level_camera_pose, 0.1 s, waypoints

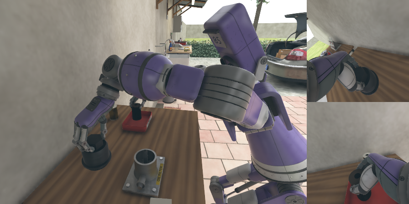R -115 435 886, -35 63 -69, -89 0 45, 49, tips 16 13 124, 21 76 126, 3 78 125, -12 76 122. L -182 303 386, 0 100 0, 65 0 76, 42, tips 15 -19 124, 21 -75 125, 4 -76 126, -13 -70 122. Base. Camera 1428, -1 42 91, 100 1 0
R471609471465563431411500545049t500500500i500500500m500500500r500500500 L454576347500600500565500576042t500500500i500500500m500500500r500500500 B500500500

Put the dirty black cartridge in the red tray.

R471615471465563431411500545035t501532493i500485497m501488497r500497499 L455576347500600500565500576028t502478494i499515497m501508498
